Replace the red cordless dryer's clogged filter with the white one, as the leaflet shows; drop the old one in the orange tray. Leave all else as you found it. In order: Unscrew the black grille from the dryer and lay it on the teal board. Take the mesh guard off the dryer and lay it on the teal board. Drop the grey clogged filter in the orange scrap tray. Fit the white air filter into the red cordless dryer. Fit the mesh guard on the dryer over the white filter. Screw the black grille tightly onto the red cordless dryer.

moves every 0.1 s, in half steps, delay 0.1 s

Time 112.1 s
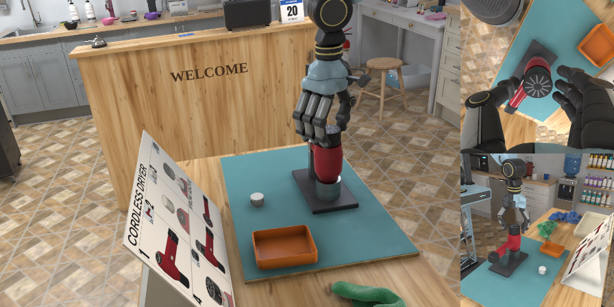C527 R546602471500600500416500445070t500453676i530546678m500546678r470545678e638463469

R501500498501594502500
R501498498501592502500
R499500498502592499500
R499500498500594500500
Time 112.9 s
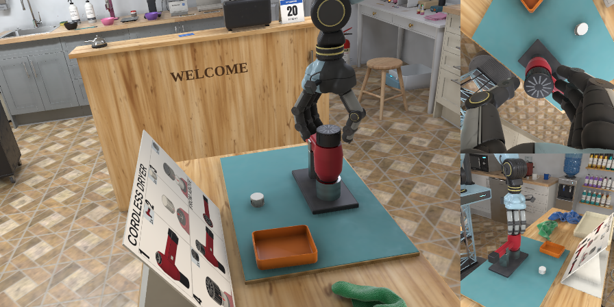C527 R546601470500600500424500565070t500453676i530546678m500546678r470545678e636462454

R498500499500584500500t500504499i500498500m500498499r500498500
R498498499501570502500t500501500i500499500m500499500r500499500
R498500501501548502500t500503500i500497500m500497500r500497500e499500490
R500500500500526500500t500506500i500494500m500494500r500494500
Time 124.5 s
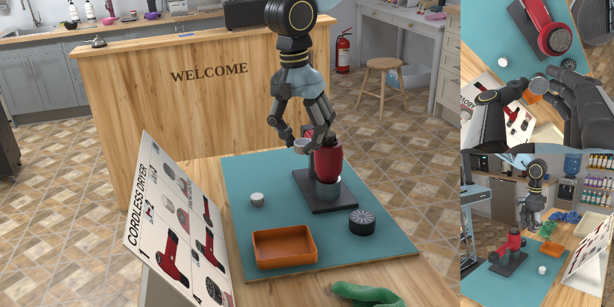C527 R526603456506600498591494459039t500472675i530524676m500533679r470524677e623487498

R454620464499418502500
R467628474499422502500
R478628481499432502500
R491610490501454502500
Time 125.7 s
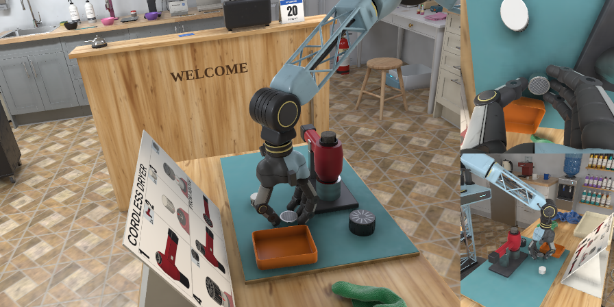C527 R516645448505600502595495531043t500470675i530525676m500535679r470524677e600521499

Rt500489500i500513501m500508499r500513501
Rm500505499r500511501
Ri500507501m500501500r500507501
R500496500m500498500
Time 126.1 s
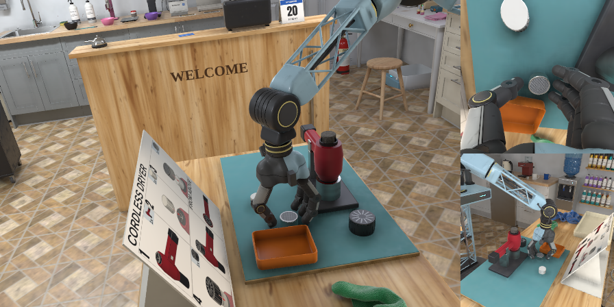C527 R516645448505600502595495531059t500460675i530537677m500542678r470537678e600522499

R500480500m500497500
R500460500t500502500i500498500m500498500r500497500
R501434502500502500500t500504501i500496500m500495500
R503414503500504500500t500502500i500499500m500499500r500499500
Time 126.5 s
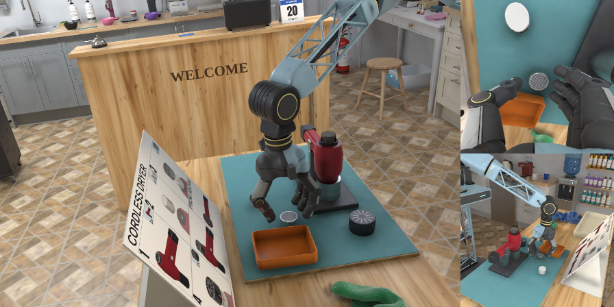C527 R516639448505600502595495531058t500459675i530538678m500540678r470538678e601519499

R506394505500510500500t500500501i500499500r500499500
R510384507500514500500t500501500i500499500m500498500r500499500
R516380512500516500500t500504500i500498500r500498500e546436507
R527384521499518498500t500501500i500499500m500499500r500499500
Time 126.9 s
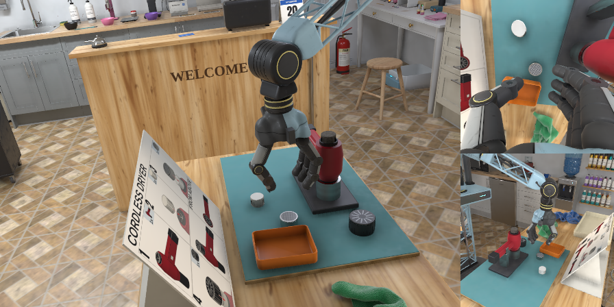C527 R517620449504600502597495525055t500461676i530537678m500538678r470536678e608506499

R538390530498518499500m500499500
R551402539500518500500m500499500
R569422551500518500500
R580448560499516498500
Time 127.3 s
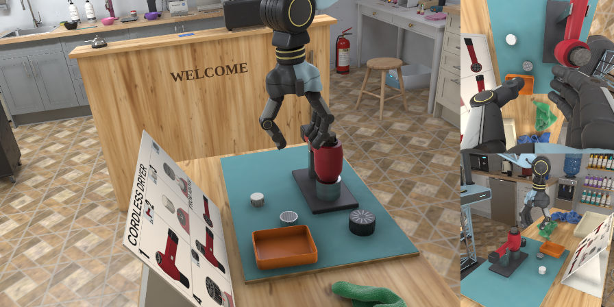C527 R526595456504600501599496511051t500462676i530536678m500536678r470535678e621492502

R584478565499516498500
R576502559499516498500
R556512542499512498500
R535514525499508498500
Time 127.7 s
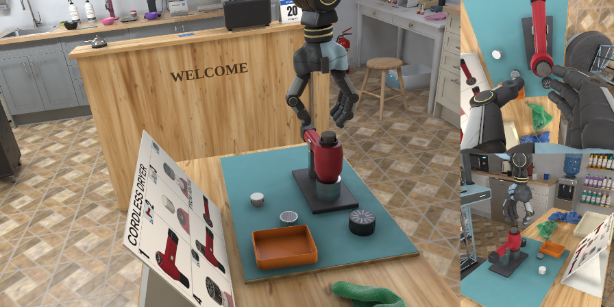C527 R543591469504600500600496499051t500462676i530536678m500536678r470535678e639480507

R515508510
hold
R500500500
hold
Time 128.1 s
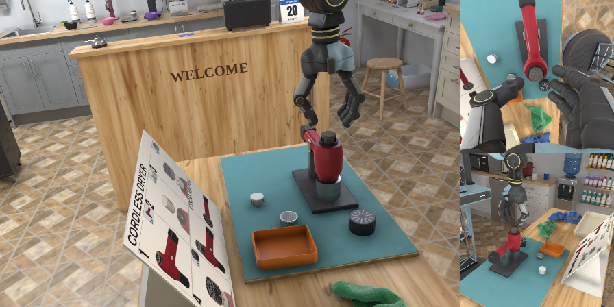C527 R546592471504600500600496497051t500462676i530536678m500536678r470535678e642478509

hold
R498516501e493512510
R496532501
R494542502
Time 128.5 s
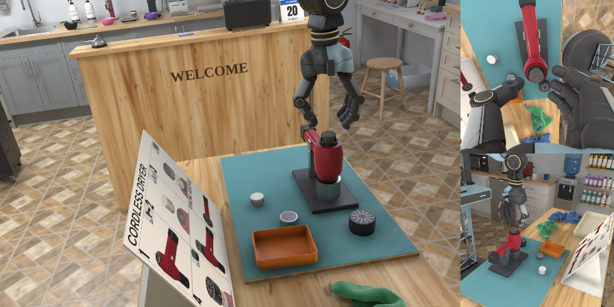C527 R546595471505600500600495497051t500462676i530536678m500536678r470535678e642479509

R496540501t500502500i500498500m500498500r500498500
R500530500t500506500i500495500m500495500r500494500
R500518500t500509500i500491500m500492500r500491500
R500508500t500511500i500489500m500490500r500489500
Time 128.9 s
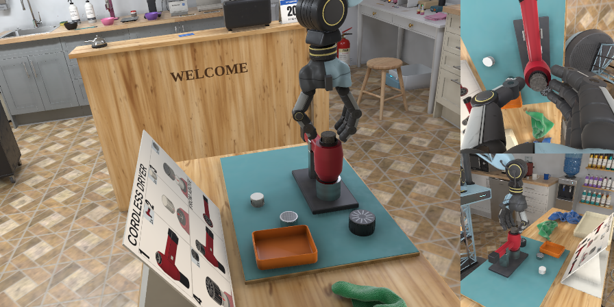C527 R545602471505600500600495497047t500464676i530534678m500534678r470533678e638483511

R500504500t500505500i500495500m500495500r500495500
R500502500t500505500i500495500m500501500r500495500
Rt500502499i500499499m500498499r500499499
Rt500505498i500498499m500496499r500498499
Rt500507498i500497499m500493499r500497499
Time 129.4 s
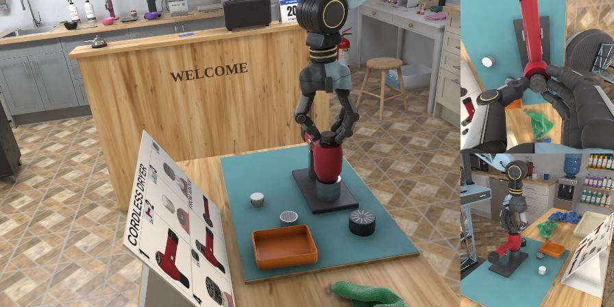C527 R545603471505600500600495497034t500472676i530524678m500529678r470524678e638483511

R500498500t500507498m500493498
R500480500m500492498r500497499
R499462496t500506498i500498499m500491498
R491454482i500498500
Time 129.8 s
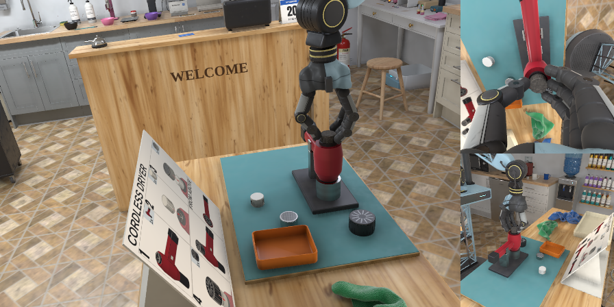C527 R545602471505600500600495497031t500475675i530522677m500529678r470521677e638483511

R477462463r500499500
R457492438
R442522415
R434550403
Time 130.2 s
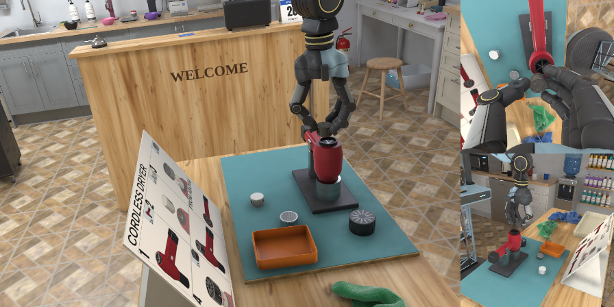C527 R540595464504600500600496497031t500475675i530520677m500529678r470519677e635482506

R434564403
R439572407e412564455
R440578409e417568453
R440584411e420572447
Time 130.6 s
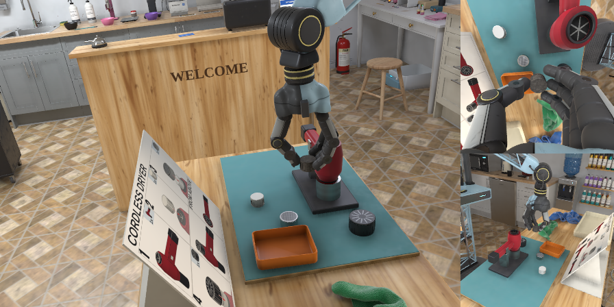C527 R527607444505600500600495497031t500475675i530520677m500529678r470519677e616493496

R444588414e425572443
R450590423e432574447
R457588438
R472574460
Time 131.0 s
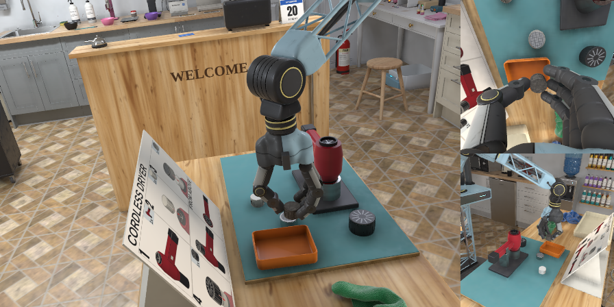C527 R515625426506600500600494497031t500475675i530520677m500529678r470519677e600509484

R489554483
R498526499
R500508500
hold
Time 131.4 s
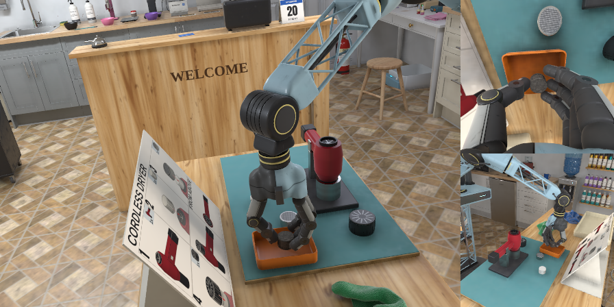C527 R511637420505600500600495497031t500475675i530520677m500529678r470519677e594518479

hold
hold
hold
R498504507
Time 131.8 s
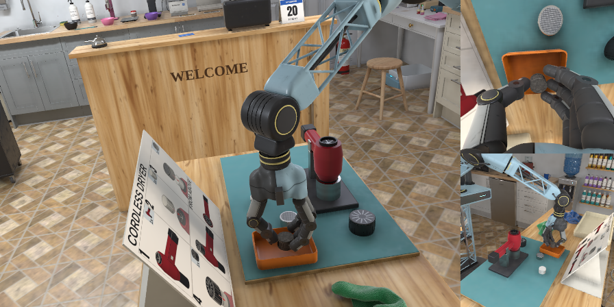C527 R511637420504600500600496497031t500475675i530520677m500529678r470519677e594517480

R498508513t500504499m500492498
R496514514t500501500m500497500
R498514509t500499500m500501500
R499512504i500501500r500501500
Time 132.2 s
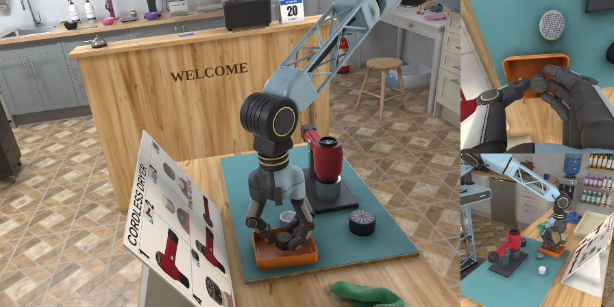C527 R511639422505600500600495497032t500474675i530520677m500530679r470519677e594519481

R501506502t500499500i500502500m500501500r500502500
Rt500499500m500501500
R500500500t500497500i500504500m500503500r500504500
Rt500493500i500509501m500506500r500510501
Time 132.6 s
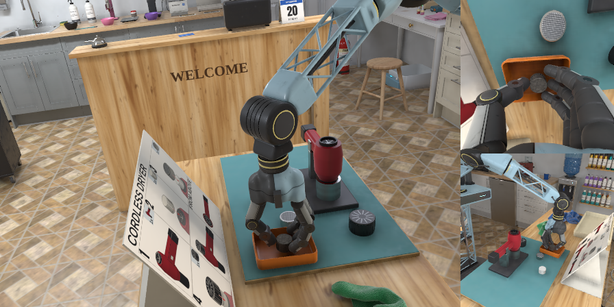C527 R511640423505600500600495497035t500473675i530521677m500531679r470521677e594519481

Rt500492500i500511501m500505499r500511501
Rm500502499
Rm500499499
R500496500t500498500i500503500m500499500r500503500
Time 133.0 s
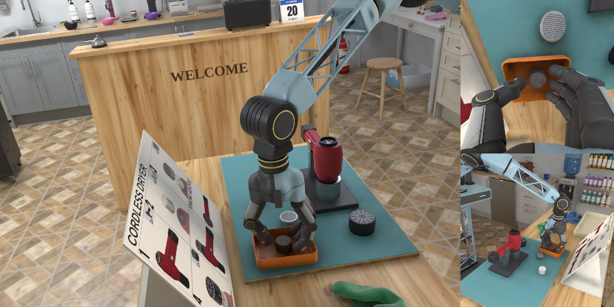C527 R511640423504600500600496497047t500465675i530532678m500536678r470531678e594519481

R500480500t500497500i500503500m500501500r500504500
R499460502i500503500m500501500
R495438518500502500500
R490432543500504500500
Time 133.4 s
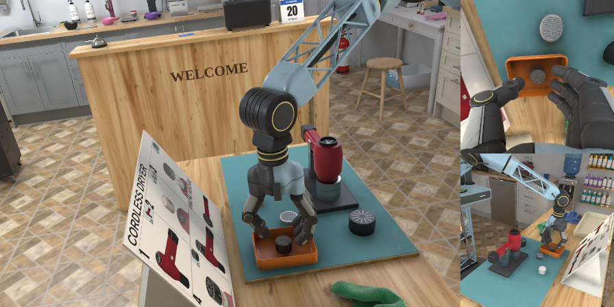C527 R511635423504600500600496497050t500463676i530535678m500536678r470535678e595517481

R480448581500508500500
R474476612500510500500e520504553
R469502630500512500500e513522559
R470518632500512500500
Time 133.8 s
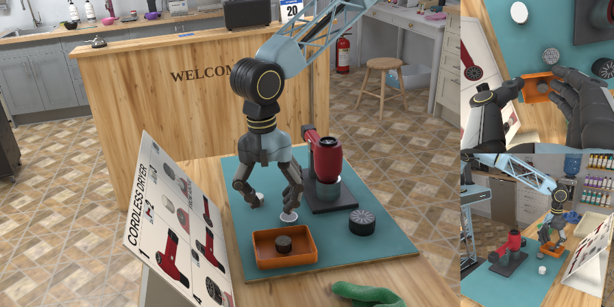C527 R506626442504600500600496491050t500462676i530535678m500536678r470536678e599513488

R472528623500512500500
R473532612500512500500
R478530588500510500500
R486522558500506500500
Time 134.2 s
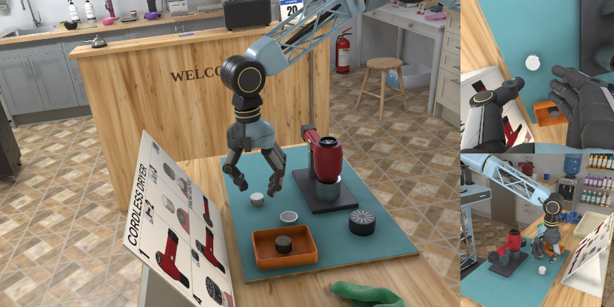C527 R500631467505600499598495482050t500462676i530535678m500536678r470536678e600520498

R495510526502504501500
hold
R500498500
hold
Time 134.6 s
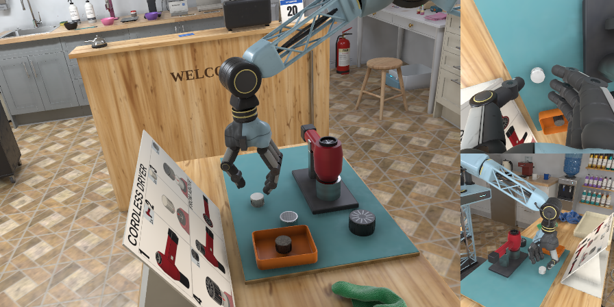C527 R498633472504600499598496480050t500462676i530535678m500536678r470536678e600523500

R500502500
R501516498
R501532496
R501542496
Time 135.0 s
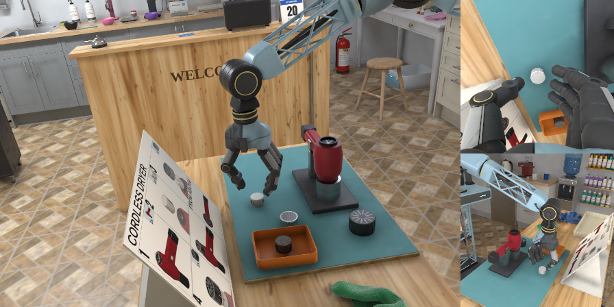C527 R498636472504600499598496480050t500462676i530535678m500536678r470536678e600523500

R501540498t500501500i500498500m500499500r500499500e493526506
R501530498t500505500i500495500m500495500r500496500
R500518500t500508500i500492500m500492500r500492500
R500508500t500510500i500490500m500489500r500490500
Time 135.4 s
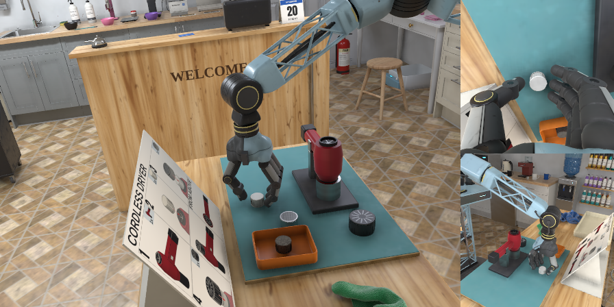C527 R498643471504600499598496480046t500465676i530532678m500533678r470533678e598528500

Rt500500501i500499500m500500501r500501500
R500502500t500503500i500498500m500499500r500499500
Rt500506498i500497499m500497499r500498500
Rt500510497i500494498m500494498r500494499
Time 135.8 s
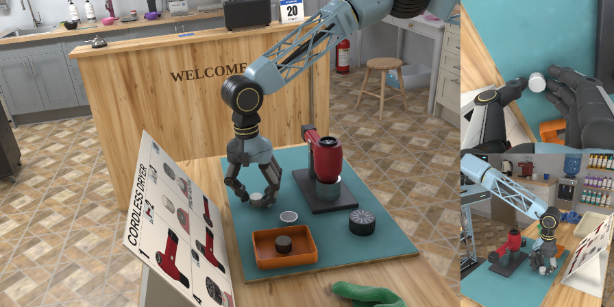C527 R498644471504600499598496480036t500470676i530527678m500529678r470529678e598529500

Ri500495499
R500498500m500494499
R500482500t500505499m500492498r500498500
R502460499i500499500
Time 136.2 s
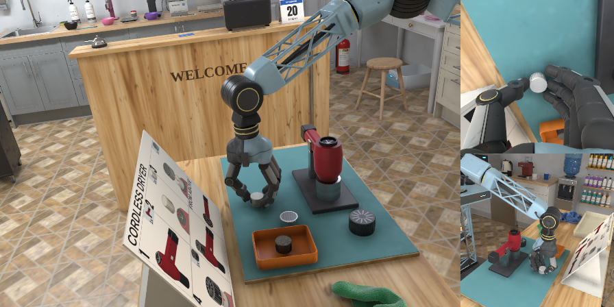C527 R498644471504600499598496480032t500474674i530522677m500529678r470524677e598529500

R510426499t500505499
R521400500i500499500r500499500
R540388501m500491498
R558390500e558414520
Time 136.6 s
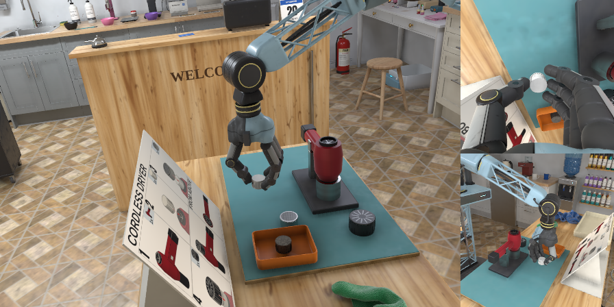C527 R501627471504600500598496480032t500474675i530521677m500529678r470523677e602519501

R577398498
R591408498
R604422499
R610434499
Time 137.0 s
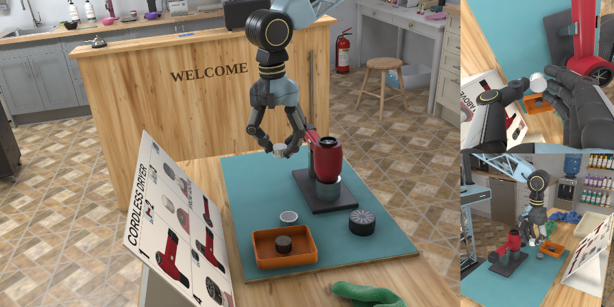C527 R518607471503600500598497480031t500474675i530521677m500528678r470522677e617500505

R613450500
R606466498e582438516
R583486499e560462514
R554502501e536480508
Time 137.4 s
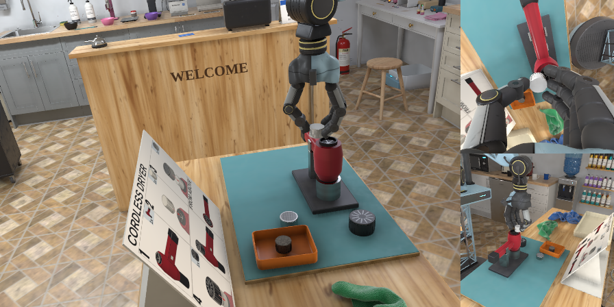C527 R541597471503600500598497480031t500474675i530521677m500528678r470522677e636482507

R525508499e514494504
R508504498e501500502
Re496502501
hold
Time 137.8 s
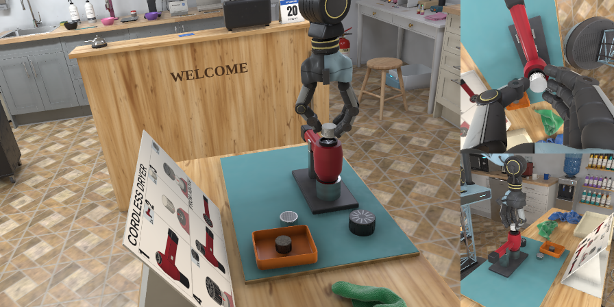C527 R546598471504600500598496480031t500474675i530521677m500528678r470522677e641479508

R500500500498500499500
R498502501495500497500
R497504503493500496500
R497506503490500495500
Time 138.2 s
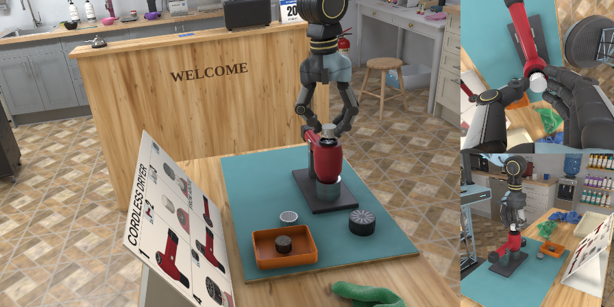C527 R545598471505600497598494480031t500474675i530521677m500528678r470522677e640480509

R499506502491500497500
R499508502495500497500
R498508501
R499510498
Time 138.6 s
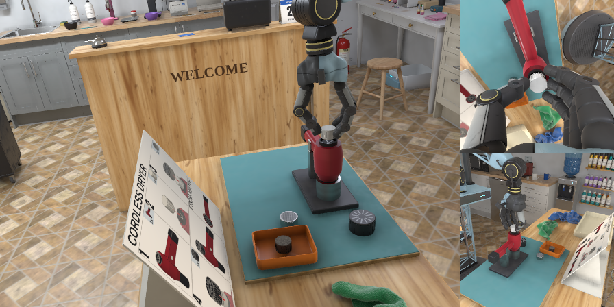C527 R545600472508599492598491480031t500474675i530521677m500528678r470522677e639484513

R500508500
R502508499
R500508500
R500508500
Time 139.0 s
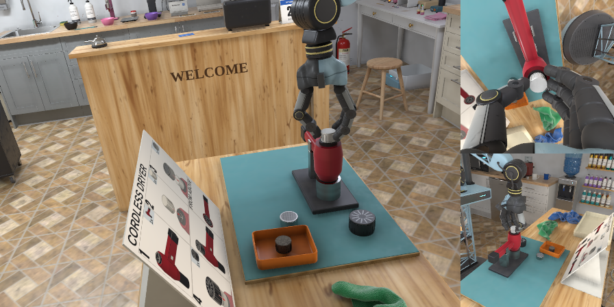C527 R545602471508599492598491480031t500474675i530521677m500528678r470522677e638485513

R500508500
hold
R500502500
hold
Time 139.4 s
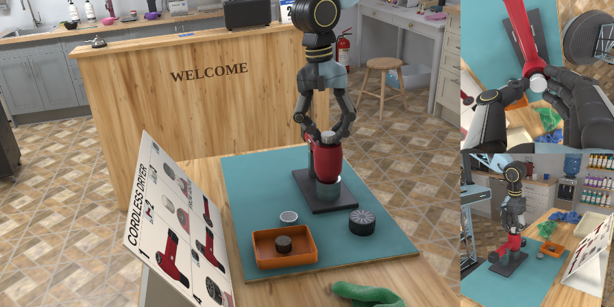C527 R545603471508599493598491480031t500474675i530521677m500528678r470522677e637485513

hold
Rt500503500m500495499
Rt500499500m500499500
Ri500501500m500501500r500501500
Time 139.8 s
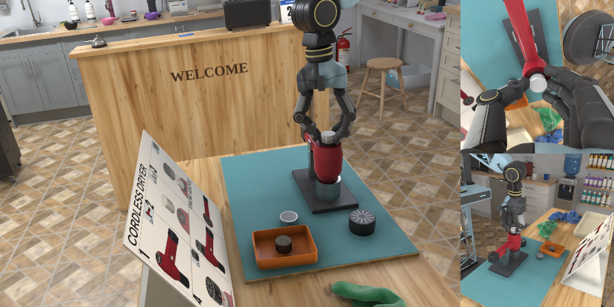C527 R545603471508599493598491480032t500474675i530521677m500529678r470522677e637485513

hold
Rt500499500i500502500m500501500r500502500
Ri500502500m500501500r500502500
Rt500498500i500502500m500502500r500502500
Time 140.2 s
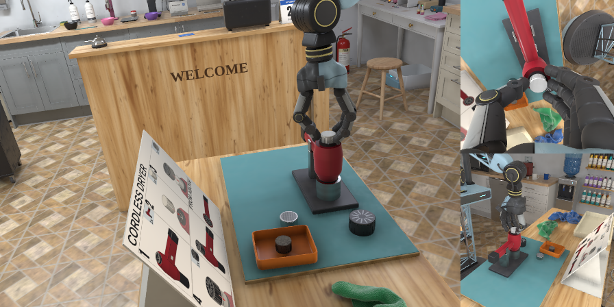C527 R545603471508599493598491480035t500472675i530522677m500530679r470524677e637485513

Rm500501500
R500490500t500497500i500505500m500502499r500504500
R500472500t500493501i500510501m500505500r500508501
R499456498t500490501i500513501m500508500r500511501
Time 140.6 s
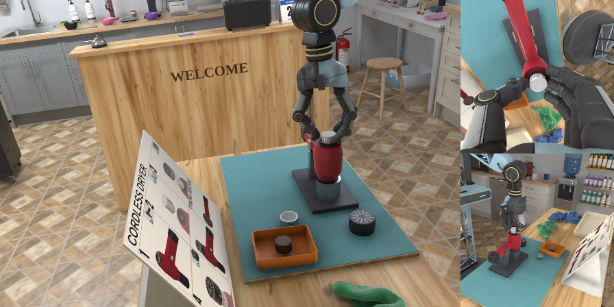C527 R545602471508599492598491480039t500470675i530526677m500532678r470527677e638485513

R497450497500498500500t500490500i500512501m500508500r500511501
R483458484500492500500t500492500m500505500
R457474467502482501500m500501500
R432498445504472501500r500502500
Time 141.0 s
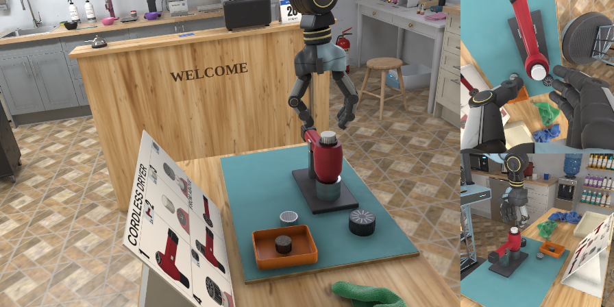C527 R543593469508599493598491484057t500460676i530538678m500540678r470538678e639482511

R415522429504466501500t500499500
R412548428505464503500
R420570434504464505500
R436592444504464505500
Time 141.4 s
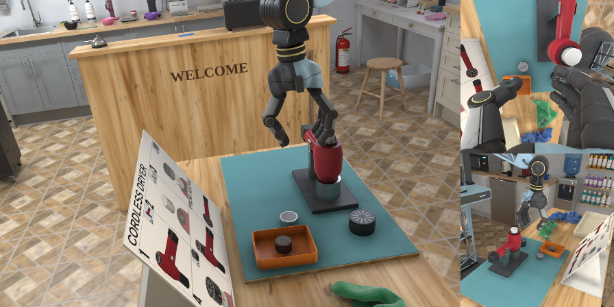C527 R525598456508600498599492508058t500459676i530539678m500539678r470539678e622492504

R453610460504464505500e432576482
R469618474504472505500e448572492
R486618487501484504500
R497600497
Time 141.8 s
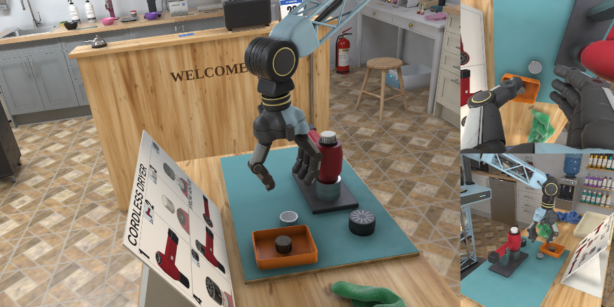C527 R516621448506600502595493530058t500459676i530539678m500539678r470539678e607508499

R500572500
R502540501
R502516499501500502500
hold
